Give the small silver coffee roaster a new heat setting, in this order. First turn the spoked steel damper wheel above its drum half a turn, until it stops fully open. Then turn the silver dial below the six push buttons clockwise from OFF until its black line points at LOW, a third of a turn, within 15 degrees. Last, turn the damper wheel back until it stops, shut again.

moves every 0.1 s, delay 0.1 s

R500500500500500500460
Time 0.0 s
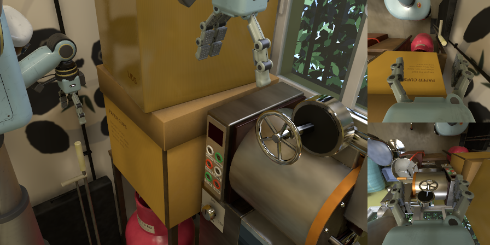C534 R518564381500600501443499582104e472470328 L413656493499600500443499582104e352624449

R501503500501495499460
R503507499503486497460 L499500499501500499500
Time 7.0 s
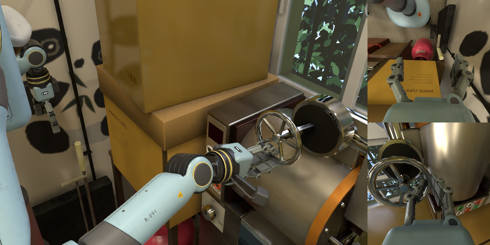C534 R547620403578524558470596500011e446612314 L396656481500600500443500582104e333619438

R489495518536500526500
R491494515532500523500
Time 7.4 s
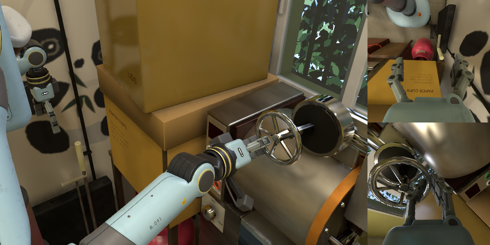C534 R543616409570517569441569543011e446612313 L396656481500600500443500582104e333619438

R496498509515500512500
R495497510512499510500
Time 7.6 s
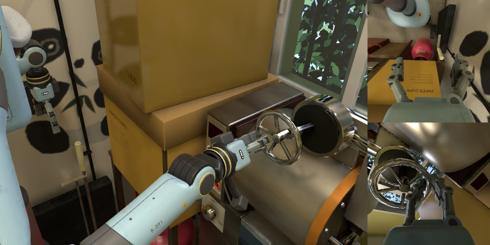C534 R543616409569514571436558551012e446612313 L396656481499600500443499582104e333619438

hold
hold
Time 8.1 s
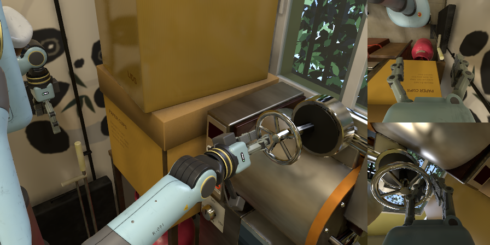C534 R543615409568513572433550555013e446611313 L396656480499600500443499582104e333619438

R495499496 L499501503500500500500
R494499491
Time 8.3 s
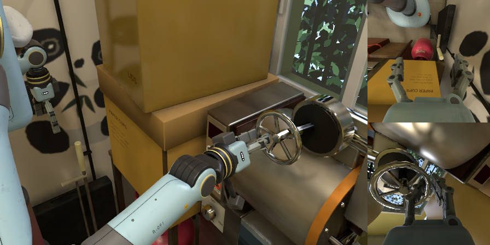C534 R542615410568513572433550554021e447611312 L396656481499600500443500582104e333619438

R493498486 L502499497
R489501486500500499500
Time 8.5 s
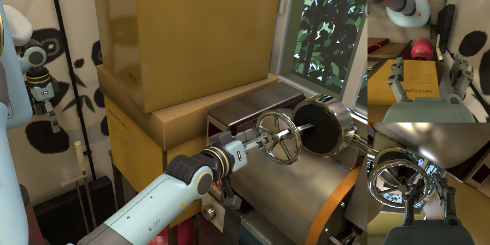C534 R541615409568513572433550555025e446609310 L396656482499600500443500582104e333619438

R481512493499501494500
R474526500498502489539 L499500501
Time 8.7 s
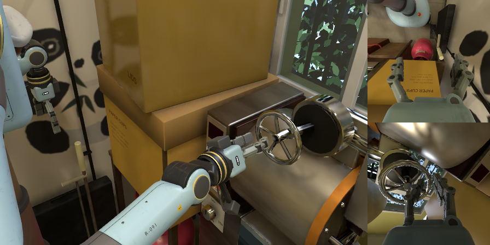C534 R539615406568513572433550555025e446607305 L396656481499600500443499582104e334619437

R473537506494503483500
R475542511489503478500
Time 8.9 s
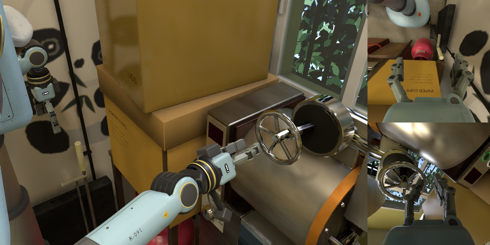C534 R534620405570509571438556555028e438610308 L396656481499600500443499582104e334619437

R478547516483504474500 L500500500
R479549520478504471500
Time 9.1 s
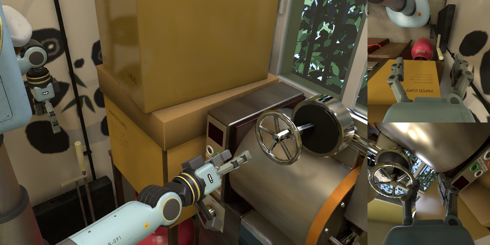C534 R530628407573502568449568553051e427616317 L396656481499600500443499582104e334619437

R480550525474504471500
R480551529472504473500
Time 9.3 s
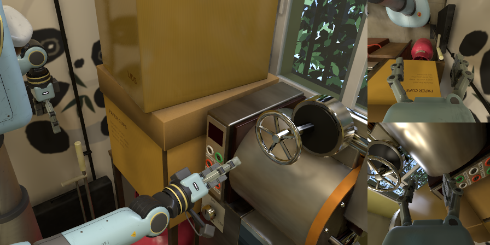C534 R526638411577497564467584544064e419620328 L396656481499600500443499582104e334619437

R479552531471504475500
R478551531470504477500
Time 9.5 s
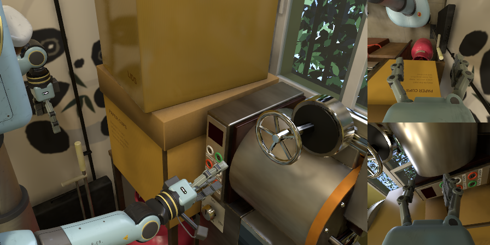C534 R522649417579493562486595527064e416622339 L396656481499600500443499582104e334619437

R477549530469504479500
R477547529469503482500
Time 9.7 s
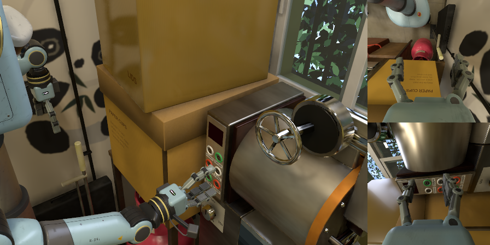C534 R518659423580493559504600508064e415624349 L396656481499600500443499582104e334619437

R480542525472502485500
R483535522475500487500
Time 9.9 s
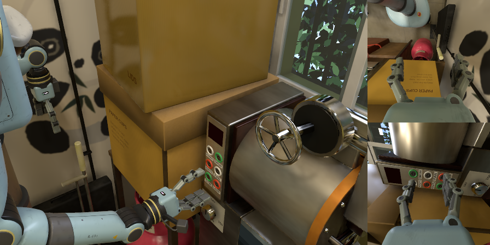C534 R514669429582494557517598486064e416624357 L396656481499600500443499582104e334619437

R488526516480500491500
R491518511486500494500
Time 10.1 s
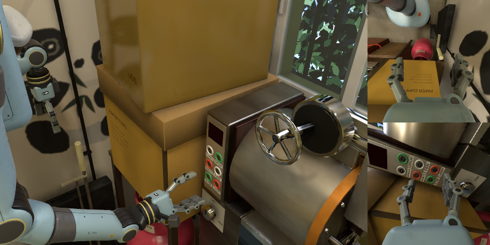C534 R511676434582496557526591468064e419624363 L396656481499600500443499582104e333619437

R495509505492500497500
R498503502
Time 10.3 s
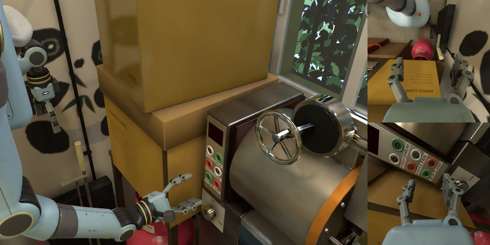C534 R509681436583499556529586459064e420624366 L396656481499600500443499582104e333619437

hold
hold
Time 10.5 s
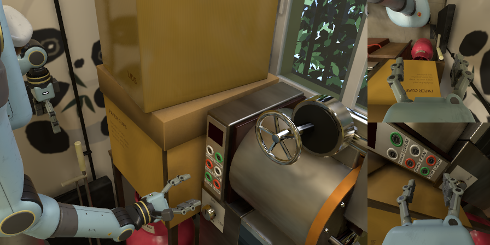C534 R508681437583499556530585456064e420624366 L396656481499600500443499582104e334619437

R500502500 L500501500
R500507499e500507499 L500506500e500507500
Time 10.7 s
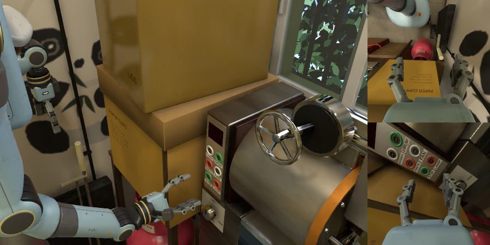C534 R508681437583500556530585456064e420624366 L396656481499600500443499582104e333619437

R500513499e499515499 L500514500e500515500
R500521500e499521499 L499521500e500521500
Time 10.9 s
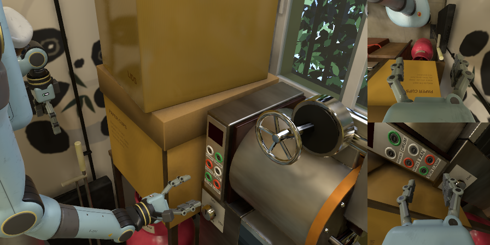C534 R508683437583500556530585456064e421625367 L396658481499600500443499582104e333620437

R500526500e504523502 L500526500e499522500
R500528500e506523503 L500528500e499522499
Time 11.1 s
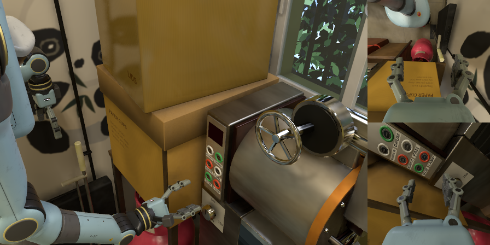C534 R508688437583500556530585456064e421629366 L396663481499600500443499582104e333624437

R500525500e503522501 L500525500e500522499
R500521500e500522500 L500521500e500522500
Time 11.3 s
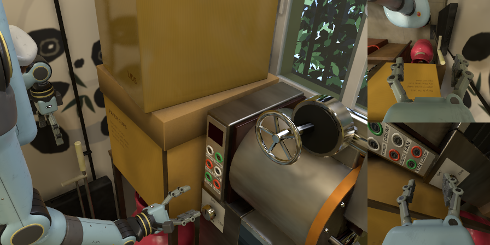C534 R508694437583500556530585456064e422634367 L396669481499600500443499582104e333628437

R500521500e499522499 L500520500e500522500
R500523500e500522500 L500522500e500522500
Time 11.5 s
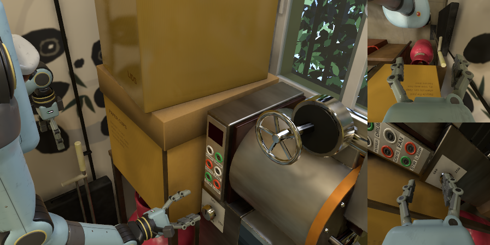C534 R508698437583500556530585456064e422638367 L396673481499600500443499582104e333633437

R500522500e499522499 L500521500e500522500
R500522500e500522500 L500522500e500522500
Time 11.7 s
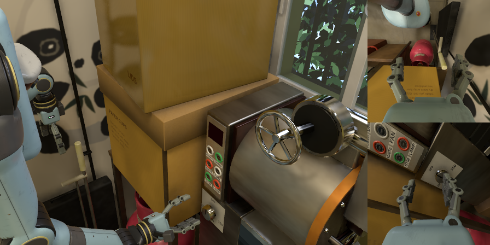C534 R508703437583500556530585456064e422643367 L396678481499600500443499582104e333637437

R500522500e499522500 L500522500e500522500
R500521500e499523499 L500522500e500522500
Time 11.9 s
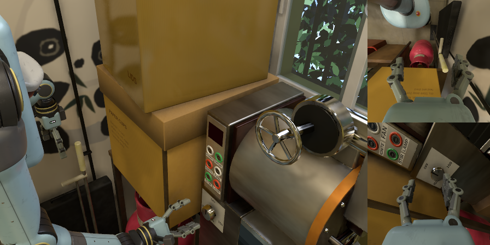C534 R508708437583500556530585456064e422647367 L396682481499600500443499582104e333642437

R500518500e495522497 L500518500e501523500
R500512500e492519496 L500511500e502519501
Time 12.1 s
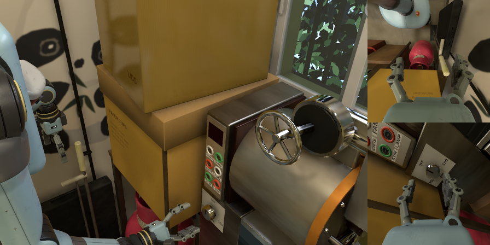C534 R508712437583500556530585456064e422652367 L396687481499600500443499582104e333646437

hold
hold
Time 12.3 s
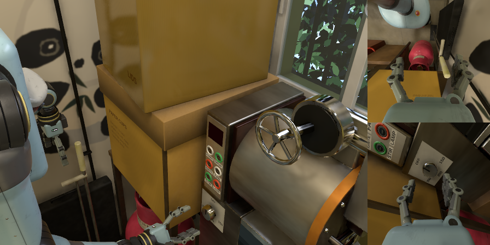C534 R508714437583500556530585456064e421656367 L396688481499600500443499582104e333651437

hold
hold
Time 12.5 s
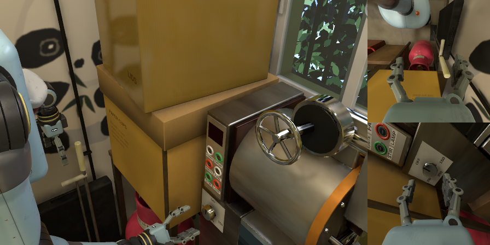C534 R508714437583500556530585456064e420657366 L396688481499600500443499582104e334652437

hold
R509500502
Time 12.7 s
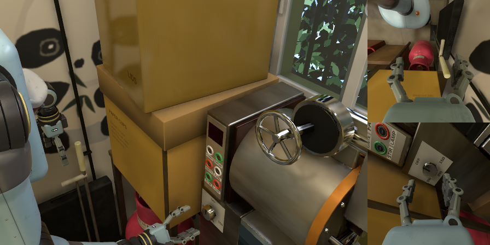C534 R508714437583500556530585456064e420657366 L396688481499600500443499582104e334651437

R518499505501499499500
R525498510
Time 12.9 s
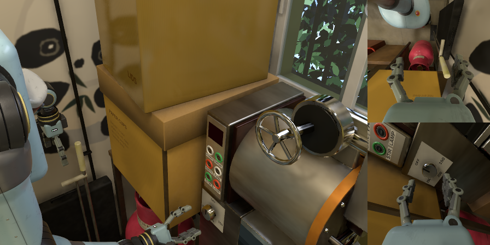C534 R511714437583499556530585456064e421657367 L396688481499600500443499582104e333651437

R525499513501500499500
R521499513
